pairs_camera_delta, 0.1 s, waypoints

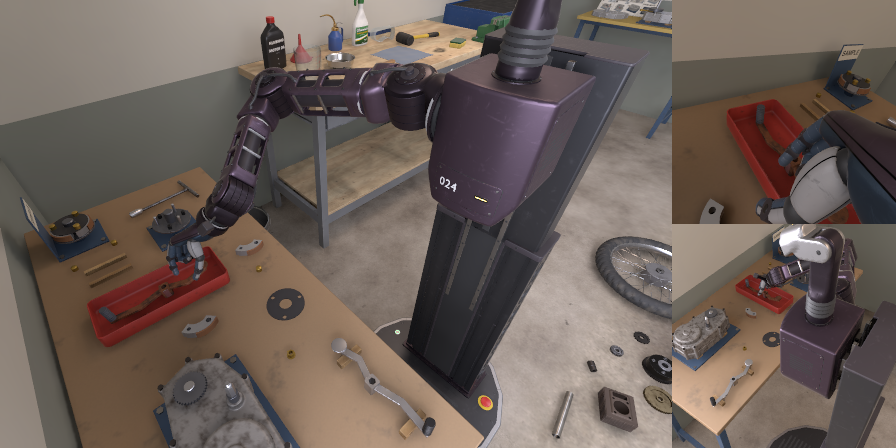R -313 101 738, -11 96 27, -96 -17 22, 21, tips 13 16 104, 13 63 105, 5 36 62, -8 34 55, -18 33 50. Base. Camera 1490, -1 -75 -66

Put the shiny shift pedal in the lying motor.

position x=+45 y=+7 z=-21 rotation rx=-2.3 ry=-11.1 rz=-9.9 grip=-1 thumb thumb_x=+0 thumb_y=+0 thumb_z=+0 index index_x=+0 index_y=+1 index_z=+0 middle middle_x=+0 middle_y=+0 middle_z=-1 ring ring_x=+0 ring_y=+0 ring_z=-1 little little_x=+0 little_y=+0 little_z=+0 | base forward=+1 left=+0 turn_left=+0.0
